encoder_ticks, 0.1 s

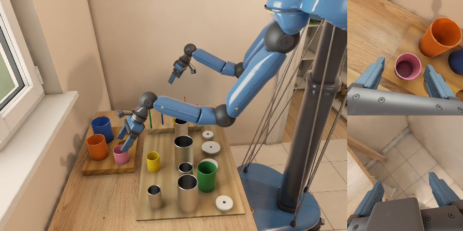R joints 0 21 93 0 -85 8, 660 -215 884, 49 0 -87, -12 -99 -6, 94. L joints 18 23 88 -15 -77 -157, 643 454 890, 45 40 -79, 67 -74 0, 80. Torso joints 644. Base. Camera 95 1162 1587, 33 -77 -55, -93 -36 -5
2047,2289,3105,2046,1082,2136,94,2250,2308,3052,1881,1177,264,80,644,0,0,2048

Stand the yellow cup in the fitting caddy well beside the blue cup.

2047,2289,3106,2046,1082,2137,94,2259,2258,3137,1881,1093,282,72,644,0,0,2048
